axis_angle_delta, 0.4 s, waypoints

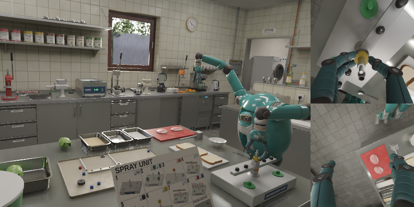R 385 -456 444, 0 0 -100, 0 100 0, 126, tips 0 -75 146, 12 74 147, -12 74 147. L 431 578 159, 1 3 -100, 81 -59 -1, 25, tips 0 21 145, 12 -20 146, -12 -22 146. Base. Camera 1215 1600 640, -21 -96 -19, -98 20 6

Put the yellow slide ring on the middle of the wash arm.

right position: 0.0 0.0 0.0
left position: 0.1 0.1 -0.6; rotation: 0.40 -0.72 0.56 0.1; gripper: 1.0; thumb: 0.0 -0.7 -0.2; index: 0.0 0.5 -0.2; middle: 0.0 0.6 -0.2
base: 0.0 0.0 0.0
